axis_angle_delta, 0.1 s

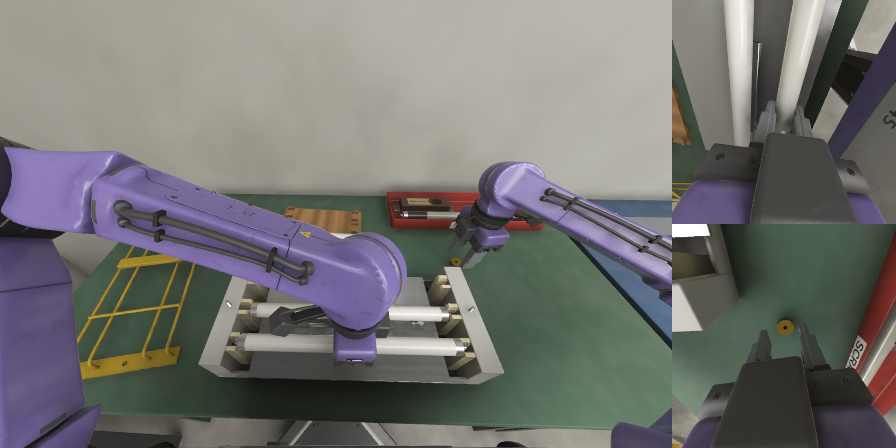R 459 -305 42, 1 0 -100, 99 12 1, 42. L 248 -22 86, 0 0 -100, -100 2 0, 25. Base. Head 0 46. Camera 130 0 489, 70 0 -72, 0 -100 0

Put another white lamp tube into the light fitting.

right position: 0.1 0.0 0.0; rotation: 0.50 0.86 0.07 0.1
left position: 0.0 0.0 -1.9; rotation: 0.96 0.23 -0.18 0.1; gripper: 0.0
base: 0.0 0.0 0.0
head: -0.1 0.0
